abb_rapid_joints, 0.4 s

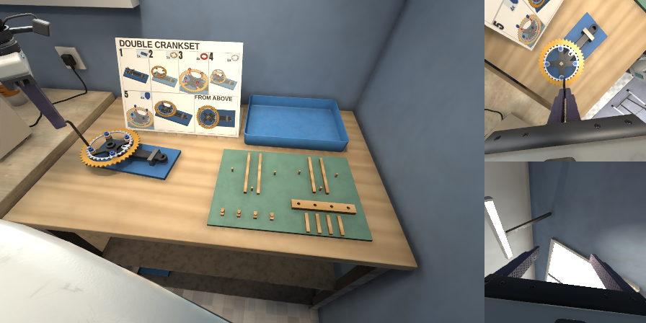R joints 167 -6 147 9 88 57 -125, 385 -14 1883, 63 71 32, 44 2 -90, 128. L joints 92 89 -76 79 -93 105 -38, 359 619 1038, 0 0 -100, -47 -88 0, 5. Torso joints 391. Base. Head 22 48. Camera 143 30 1359, 62 26 -74, 38 -92 0
T_ROB_R: MoveAbsJ [167.2,-6.4,147.4,8.6,88.4,57.3,-124.7], vmax, fine, tool0;
T_ROB_R: g_MoveTo 128.0;
T_ROB_L: MoveAbsJ [91.5,88.8,-76.5,79.4,-92.8,104.8,-37.7], vmax, fine, tool0;
T_ROB_L: g_MoveTo 4.7;
Set_torso [391.1];
Set_base [0.0,0.0,0.0];
Set_head [22.4,47.9];

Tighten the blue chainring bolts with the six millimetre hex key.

T_ROB_L: MoveAbsJ [90.8,89.1,-76.6,77.5,-93.5,103.7,-40.1], vmax, fine, tool0;
T_ROB_L: g_MoveTo 1.0;
